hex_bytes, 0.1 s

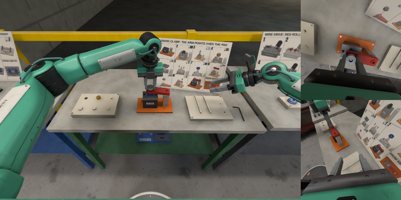R 303 392 469, -74 58 34, 42 0 91, 52. L -1 406 484, 0 100 0, 100 0 6, 30. Base. Head 0 46. Camera 1373, 0 72 69, 100 0 0

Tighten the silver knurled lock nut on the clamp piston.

8008008008008008008787FF8008047F8803A92FFF800800800800800
